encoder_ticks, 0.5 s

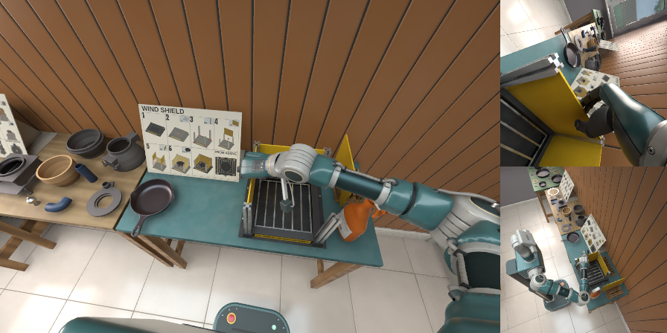R joints 63 36 -85 108 55 -40 -28, 508 65 1016, 49 8 -87, -9 99 4, 18, tips 15 30 125, 23 64 126, 7 63 126, -10 40 65, -21 39 59. Torso joints 845. Base. Camera 128 9 1559, 60 10 -79, 17 -99 0
2762,2459,1086,3282,2674,1597,1731,18,15,30,125,23,64,126,7,63,126,-10,40,65,-21,39,59,845,0,0,2048

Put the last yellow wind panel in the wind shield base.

2837,2552,1115,3295,2864,1578,1601,19,15,29,125,23,64,126,7,64,126,-10,40,65,-21,39,60,845,0,0,2048
